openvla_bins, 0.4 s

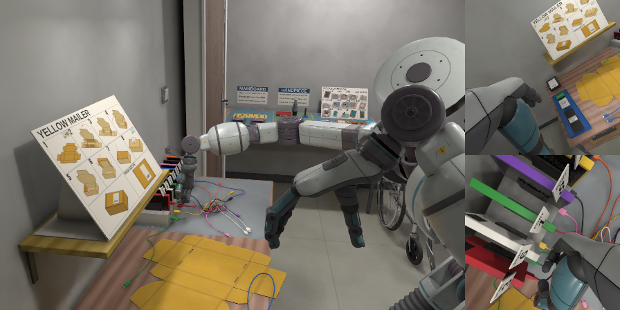R -226 199 1534, -16 77 -62, 11 64 76, 6, tips 24 39 133, 26 78 136, 9 54 93. L 145 141 626, -2 94 35, 100 4 -6, 119, tips 21 14 152, 30 -130 154, 6 -130 154. Base. Camera 825, 2 -94 -35

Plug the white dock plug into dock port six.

144 102 133 155 80 117 14 128 128 128 128 128 128 128 128 128 128 128 128 128 128 128 255 128 128 128 128 128 128 128 128 128 128 128 128
